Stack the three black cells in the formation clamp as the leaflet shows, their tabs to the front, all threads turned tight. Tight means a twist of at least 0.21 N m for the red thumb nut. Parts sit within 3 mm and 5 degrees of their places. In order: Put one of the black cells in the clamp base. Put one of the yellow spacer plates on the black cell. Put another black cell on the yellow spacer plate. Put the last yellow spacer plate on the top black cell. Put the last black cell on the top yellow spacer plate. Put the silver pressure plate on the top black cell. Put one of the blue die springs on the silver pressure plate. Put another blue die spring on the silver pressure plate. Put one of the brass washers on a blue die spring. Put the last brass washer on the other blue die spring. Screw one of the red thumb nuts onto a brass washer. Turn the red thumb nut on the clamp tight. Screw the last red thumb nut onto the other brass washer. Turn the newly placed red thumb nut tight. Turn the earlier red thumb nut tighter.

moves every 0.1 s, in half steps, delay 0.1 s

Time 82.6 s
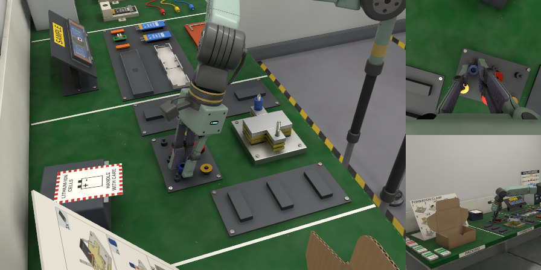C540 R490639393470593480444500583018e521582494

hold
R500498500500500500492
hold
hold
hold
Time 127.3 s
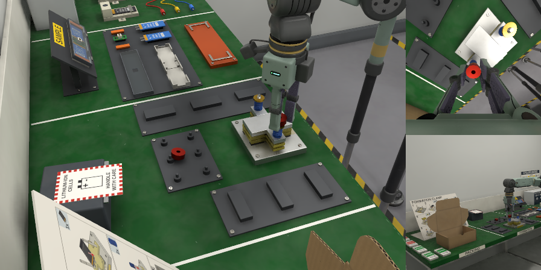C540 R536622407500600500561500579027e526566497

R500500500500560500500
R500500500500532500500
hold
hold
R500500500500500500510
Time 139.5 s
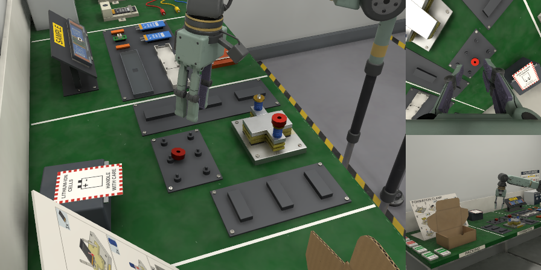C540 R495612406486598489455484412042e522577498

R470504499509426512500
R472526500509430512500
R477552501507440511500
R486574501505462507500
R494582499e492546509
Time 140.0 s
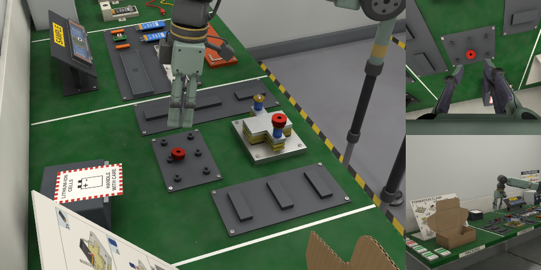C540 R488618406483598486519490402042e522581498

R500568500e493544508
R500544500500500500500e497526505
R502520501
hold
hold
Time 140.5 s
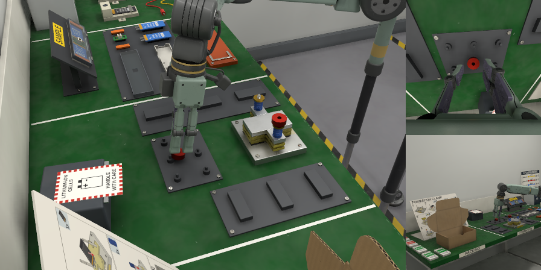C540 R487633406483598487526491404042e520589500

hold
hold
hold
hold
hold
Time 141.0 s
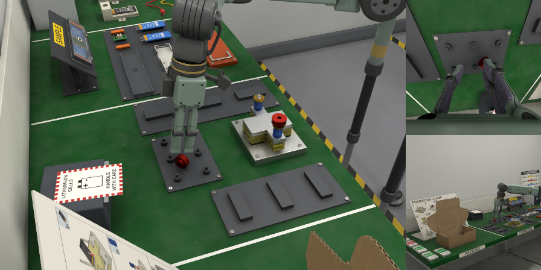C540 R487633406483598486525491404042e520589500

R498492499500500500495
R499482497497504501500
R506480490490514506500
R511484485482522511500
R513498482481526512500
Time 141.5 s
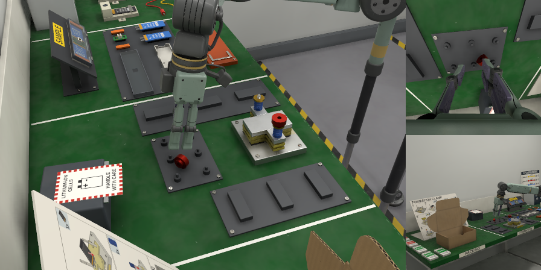C540 R487630405481597484521488403037e520588501

R511510481481524510500
R507518488488514505500
R501520498496506502500
R500514500
hold
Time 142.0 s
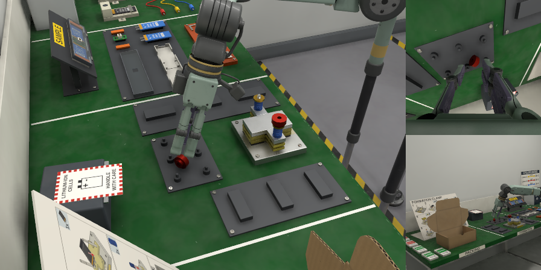C540 R489632402471593476506477403037e520590504

hold
hold
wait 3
R500490500500500500505
R498478499499502497500
R498468496500510491500
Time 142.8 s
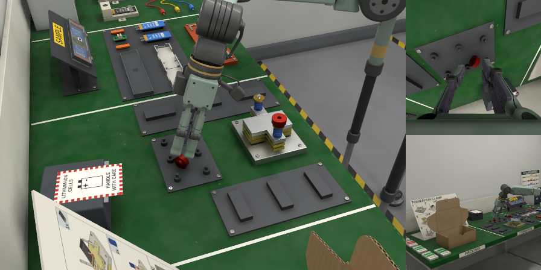C540 R489631402470593476506477403039e520590504

R497466494502520485500
R496478491507536476500
R494492487509548468500
R492500486513554466500
R492502486513552468500
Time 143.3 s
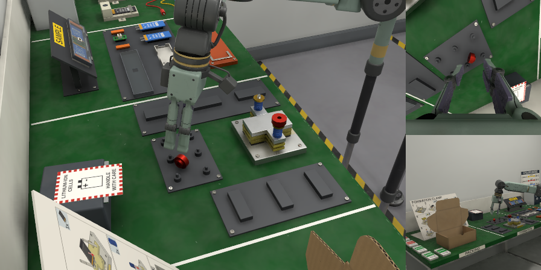C540 R488626399485598488473484405042e521586494

R493508489514544476500
R495518493512536484500
R496524495508522491500
R498524499
R500516500
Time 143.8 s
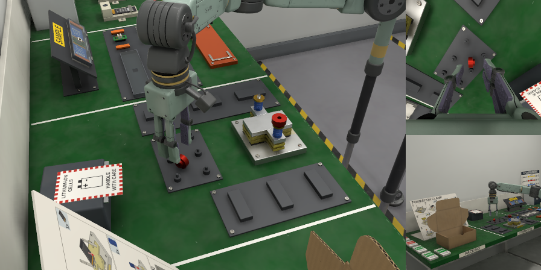C540 R487630397501600500443501418042e524586478

hold
hold
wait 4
R500502500
R498506499500498500500
R497510501500496500500
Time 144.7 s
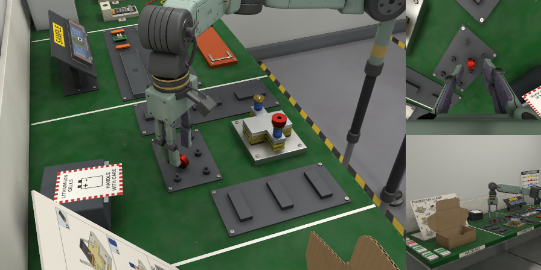C540 R487631397500600500443500418042e523587478

R497512501500494500500
R500512500
R500512500500498500500
R500510500
R500508500
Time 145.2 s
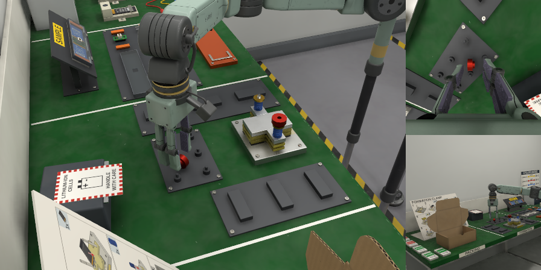C540 R487634397500600500446500416042e523588478

R500508500
hold
hold
hold
R499500497
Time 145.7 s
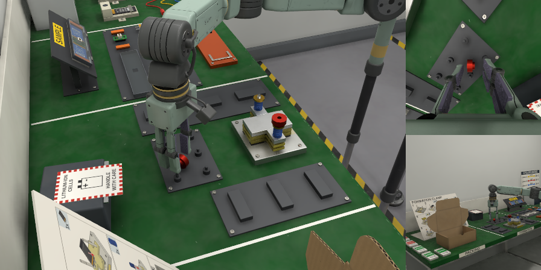C540 R486636397500600500446500416042e523589478

R498500495
R495500493
R493500492
R493500492
R496500491
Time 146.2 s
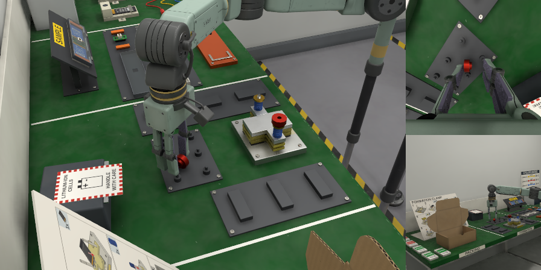C540 R485636395500600500446500416042e523589476

R494500490
R493500492
R493500492
R496500491
R497500494
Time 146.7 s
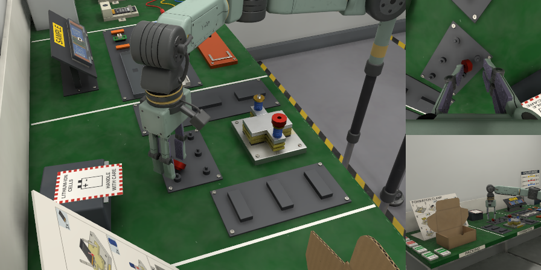C540 R484636393500600500446500416042e525589473

hold
R498500499
hold
hold
R500494500
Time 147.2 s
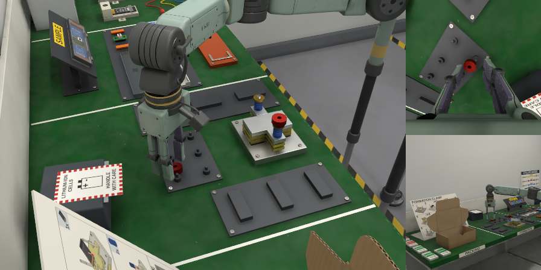C540 R483636392500600500446500416042e525588471

R500490500
R500488500
R500490500
hold
hold
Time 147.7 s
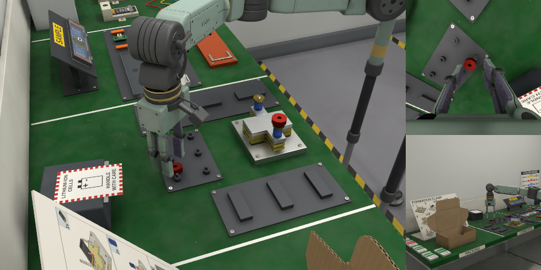C540 R483633392500600500446500416042e525587471

hold
R500490500
R502480501499502502500
R502472504492512507500
R505474507482526511500
R508482514474538513500e477512586
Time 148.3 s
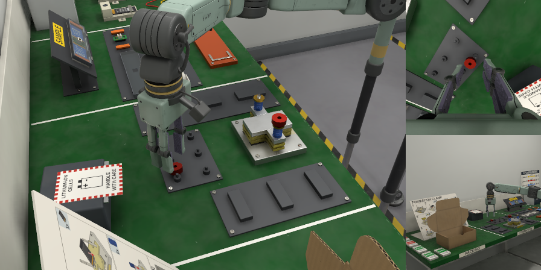C540 R484630392498600498443497418042e525586473

R510494515470544513500
R509504512471540511500
R507512511475532507500
R506518506486520504500
R501520503
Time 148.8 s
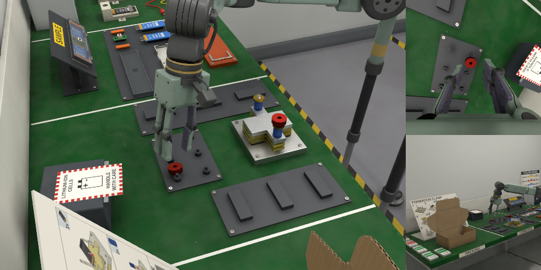C540 R486629396483596477421473445042e520590495

R501516498
R500506500
hold
hold
hold
hold
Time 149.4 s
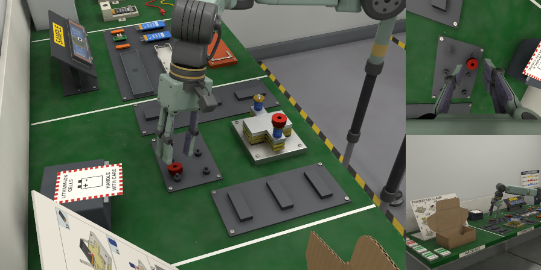C540 R486632396482595476419472448042e520592496

hold
R498502499499502493500
R496504500499504486500
R494508499500508475500
R491512500503512467500
R492516498504514465500
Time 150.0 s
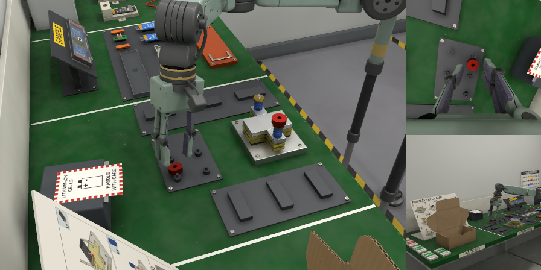C540 R485633396494597477414483452042e520593494

R495516497504510472500
R498520496502506485500
R500524496
R500524496
R500518496
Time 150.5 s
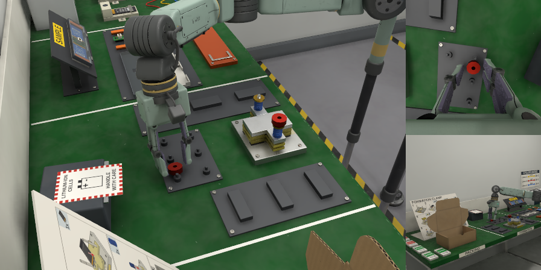C540 R484638395509597479409499457042e521596486

R502512497
hold
hold
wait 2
R500500500500500500479
hold
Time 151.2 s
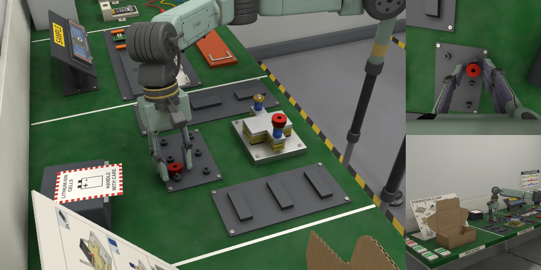C540 R485640395509597479409499457042e521597486

hold
hold
hold
hold
hold
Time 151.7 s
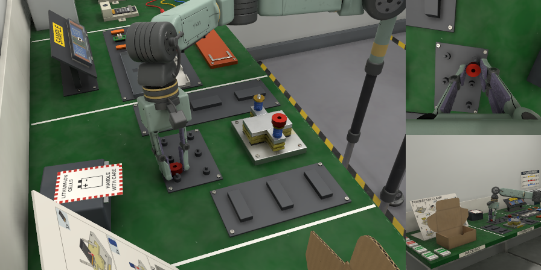C540 R485640395509597479409499458028e521597486

R500500500500500500490
hold
hold
hold
hold
R500484500
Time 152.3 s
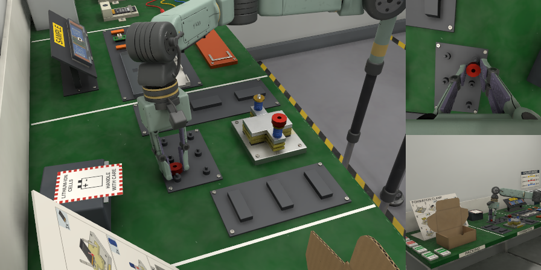C540 R485640395509597479409499458028e521597486

R502466501500498500500
R504436505501492503500
R511414509500482504500
R526414519500460509500
R538434531501440514500
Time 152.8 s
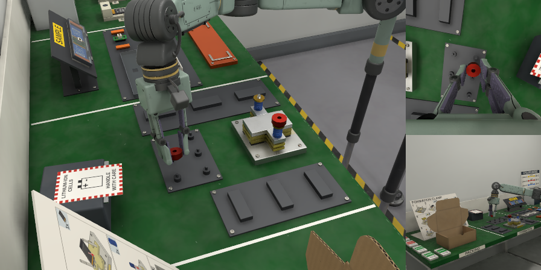C540 R486628395508597479413497452028e521590486

R544460536502428517500
R547484536501424514500
R547494536502422513500
R547496536502424513500e502482538
R547496536505424512500
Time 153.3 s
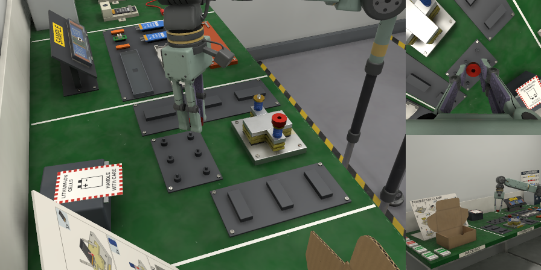C540 R497618404506599484460488409028e521586495

R548496537505422512500e504480537
R547494536503424511500e506474538
R547494538504422509500e507474536
R547496536505422507500e510472535
R547496536503422506500e508480534
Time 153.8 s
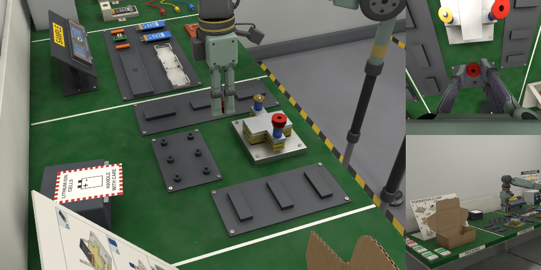C540 R509617414503599491529490405028e522580506

R547494536503422506500
R547494536506422506500e508486527
R547496536506424506500e510478527
R545494535507426504500e508486523
R543494534505430503500
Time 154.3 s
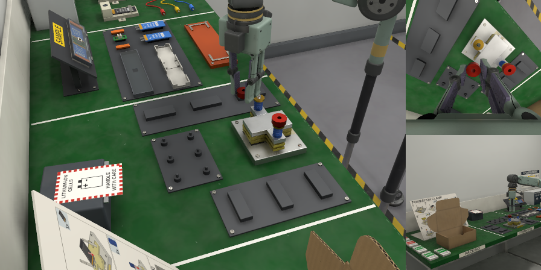C540 R522615424501600496585497447028e524575514

R535498527505440503500
R521512516504462500500
R509522508503482499500
R503518502
hold
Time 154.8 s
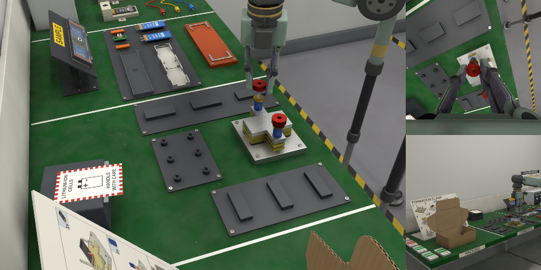C540 R529617430500600500599500490028e524577518

R500500500
hold
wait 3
R500502500
R499506497
R499508497
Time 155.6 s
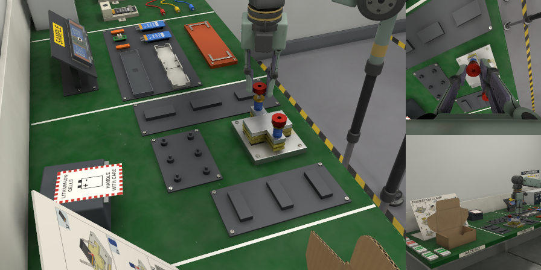C540 R529618430500600500599500490028e524578518

R500510500
R500510500
R500508500
R500504500
R500502500
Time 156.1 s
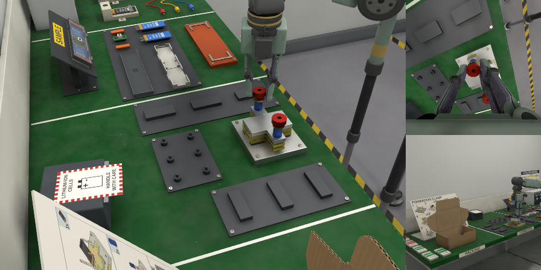C540 R529621430500600500599500490028e524579518

hold
hold
R500500500500516500500
R500500500500536500500
R500500500500568500500
R500500500500594500500
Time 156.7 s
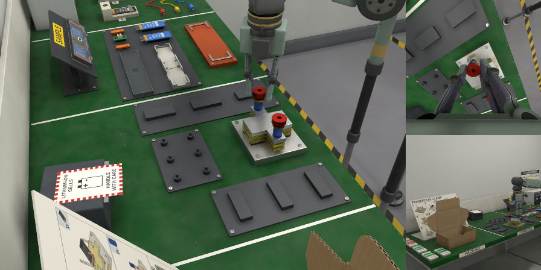C540 R529621430500600500596500472027e524578518

R500500500500608500500
R500500500499614502500
R498500499499616502500
R498500499500616500500
R498500499500616500500e508482502
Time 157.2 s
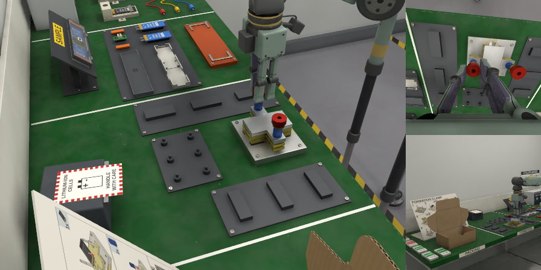C540 R529621430500600500527500404027e527569520

R498500499500614500500
R498500499500616500500e499502502
R498500499499616502500e499502502
R498500499499618502500e496510500
R498500499500614500500e500498500
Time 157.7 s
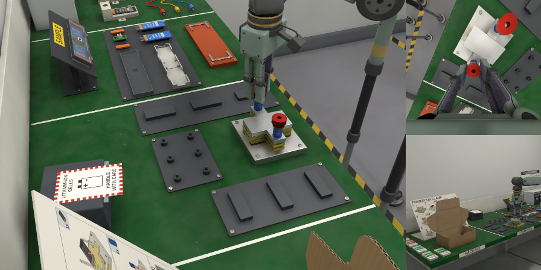C540 R529621430500600500430500429027e528566520

R497500501500616500500e498506499
R497500501500616500500
R499500502500616500500e500500500
R499500502500618500500e500498500
R500500500500614500500e497506498
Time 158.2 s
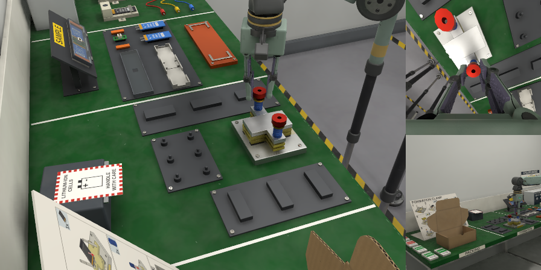C540 R529621430500600500404500527027e528566520

R500502500500616500500e501498498
R500502500500616500500e498504499
R500502500500616500500e501498498
R500502500500616500500e498506499
R500502500500616500500e500500500
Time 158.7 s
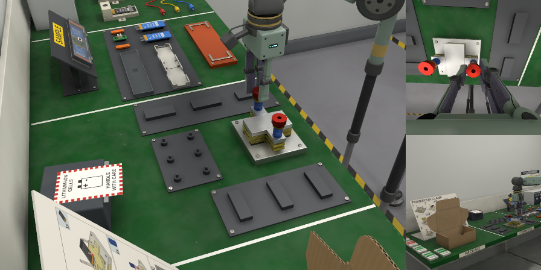C540 R529621430500600500476500597027e528567520

R500502500500618500500e497506501
R500502500500616500500e500498500
R500502500500614500500
R501502498500604500500e513470501
R501502498500582500500e502498501
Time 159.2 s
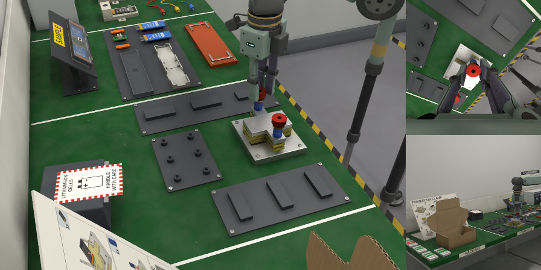C540 R529621430500600500572500569027e529565520

R501500498500554500500e493516501
R499500497498528499500
hold
hold
R500500500500500500500
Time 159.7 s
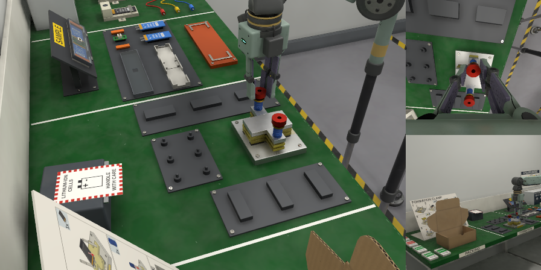C540 R529621430500600500591500541027e529565520

hold
hold
hold
R500500500500500500510
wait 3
R500500500500498500500
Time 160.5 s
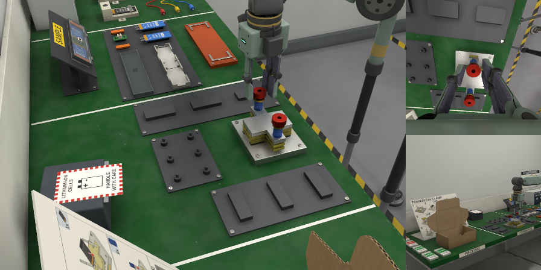C540 R529621430500600500591500540037e529565520

R500500500500486500500
R499500497500468500500
R499500497500438500500
R500502500500410500500
R500502500500394500500e484542496
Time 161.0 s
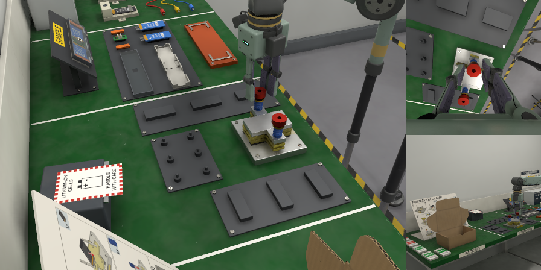C540 R529621430500600500579500562037e528567520

R500500500500386500500
R500500500500384500500
R500500500500386500500e498506499
R500500500500384500500
R500500500500384500500e498504499
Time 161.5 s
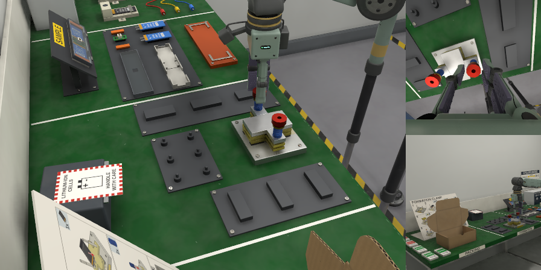C540 R529621430500600500489500599037e525576519

R500500500500384500500e500500500
R500500500500382500500e500502500
R500500500500384500500e502494504
R500500500500386500500
R500500500500386500500e500500500
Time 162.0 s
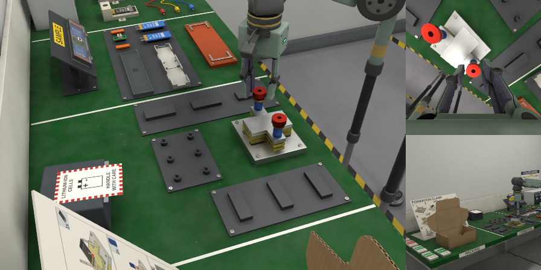C540 R529621430500600500408500538037e525576519

R500502500500386500500e502496501
R500500500500386500500e500500500
R500500500500386500500e501496503
R500500500500386500500
R500500500500384500500e500498500
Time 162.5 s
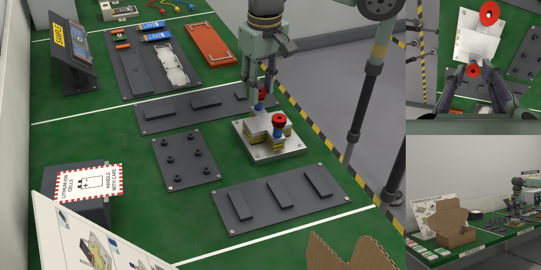C540 R529621430500600500421500438037e525576519

R500500500500386500500e501498503
R500500500500384500500e502496501
R500500500500384500500e502496501
R500500500500384500500
R500500500500384500500e500500500
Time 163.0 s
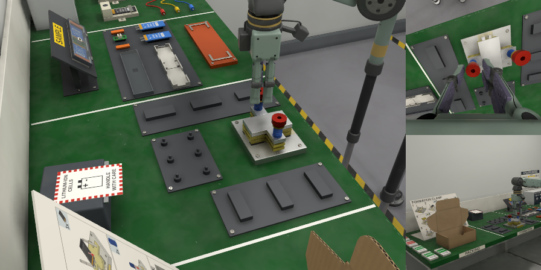C540 R529621430500600500515500401037e525576519

R500500500500388500500e500500500
R500498500500388500500
R500500500500390500500
R500502500500412500500
R500500500500442500500
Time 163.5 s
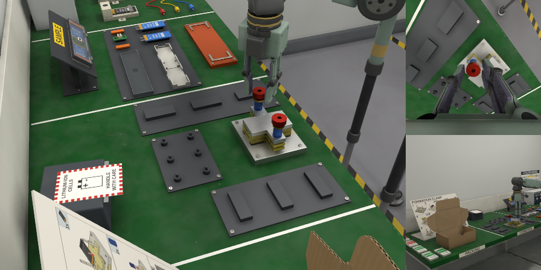C540 R529621430500600500593500463037e524580518

R500500500500468500500
hold
hold
hold
R500500500500500500484
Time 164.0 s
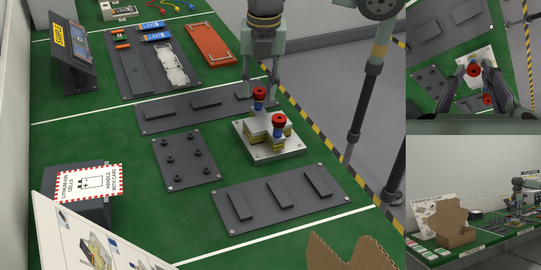C540 R529621430500600500600500490037e523582518

hold
hold
hold
hold
hold
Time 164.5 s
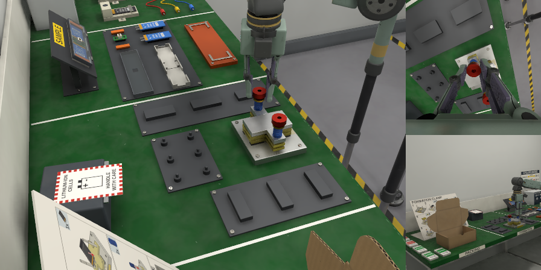C540 R529621430500600500600500490028e523582518

R500500500500500500490
hold
R500500500500506500500
R500500500500522500500
R500500500500546500500
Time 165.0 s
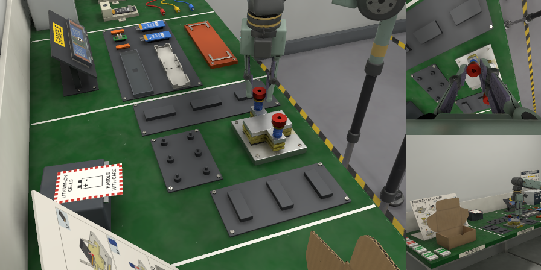C540 R529621430500600500599500486027e523582518

R500500500500574500500
R500500500500598500500e511462509
R500500500500610500500
R500500500500614500500
R501500498500614500500
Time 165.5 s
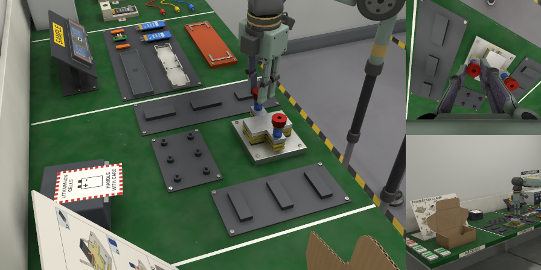C540 R529621430500600500559500419027e525575519

R501500498500616500500
R501500498500616500500
R501500498500614500500e504488500
R499500497500614500500
R499500497500614500500e498502496
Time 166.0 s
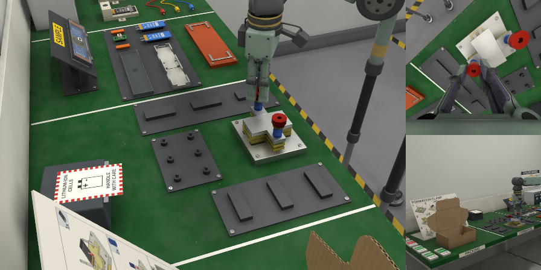C540 R529621430500600500459500409027e528567521

R499500497500614500500e499500497
R499500497500614500500e497508498
R499500497500616500500e500500500
R498500499500616500500e497508498
R498500499500616500500e500498500
